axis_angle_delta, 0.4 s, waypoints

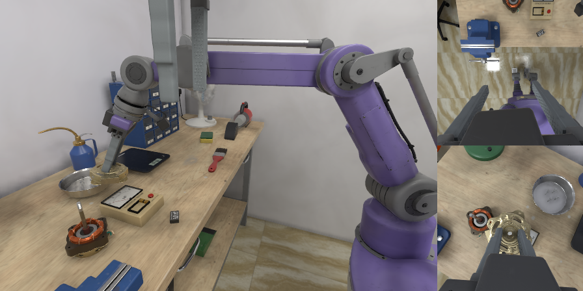R 634 57 165, 40 18 -90, 42 -91 0, 27. L 348 170 380, 0 0 -100, 9 -100 0, 80. Camera 220 404 411, 32 -87 -38, -94 -35 1

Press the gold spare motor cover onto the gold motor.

right position: -1.0 9.7 0.2; rotation: 0.46 -0.85 0.25 2.9; gripper: 0.0
left position: 0.0 0.0 0.0
